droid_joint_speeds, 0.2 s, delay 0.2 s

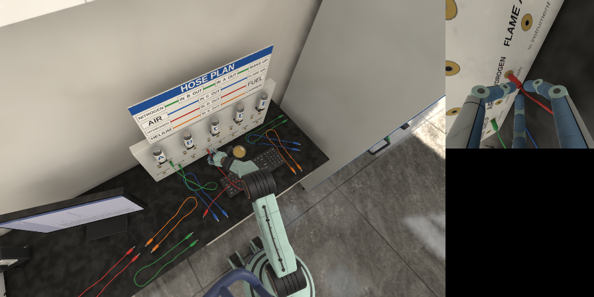R joints 13 43 101 136 27 43, 662 -81 75, 76 13 -64, -65 16 -74, 17, tips 0 -15 144, 15 8 145, -15 8 145. Torso joints 268. Base. Camera 168 169 1216, 39 -26 -89, -54 -84 1

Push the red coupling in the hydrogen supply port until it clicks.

[0.00, 0.00, 0.00, 0.00, 0.00, 0.00, 0.95, 0.000, 0.023, -0.002, -0.018, -0.008, -0.001, 0.018, -0.008, -0.001, 0.000, 0.000, 0.000, 0.00]
